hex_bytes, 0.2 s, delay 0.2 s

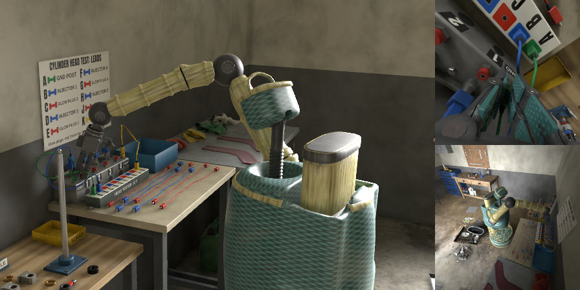R -485 643 1859, -33 94 -5, 14 0 -99, 13. Base. Camera 1561, 1 27 96, 100 -2 0

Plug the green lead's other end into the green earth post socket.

8067F47FE7F380D804BFA800800800
